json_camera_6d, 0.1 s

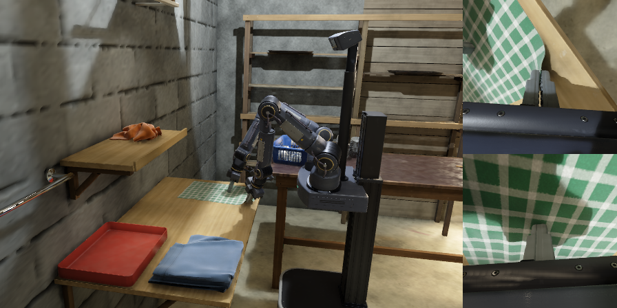R -12 205 2056, -33 91 25, 1 27 -96, 0. L 90 236 1889, -28 69 66, 42 71 -56, 2. Base. Camera 770, 2 -96 -27
{"right": {"position": [-0.012, 0.205, 2.056], "rotation": [0.942, 0.320, 0.096, 0.006, 0.272, -0.962], "gripper": 0.000}, "left": {"position": [0.090, 0.236, 1.889], "rotation": [0.860, -0.122, 0.496, 0.425, 0.709, -0.562], "gripper": 0.002}, "base": [0.000, 0.000, 0.000]}

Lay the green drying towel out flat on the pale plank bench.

{"right": {"position": [-0.011, 0.209, 2.058], "rotation": [0.944, 0.317, 0.094, 0.005, 0.271, -0.963], "gripper": 0.000}, "left": {"position": [0.090, 0.234, 1.887], "rotation": [0.860, -0.124, 0.496, 0.373, 0.815, -0.444], "gripper": 0.001}, "base": [0.000, 0.000, 0.000]}
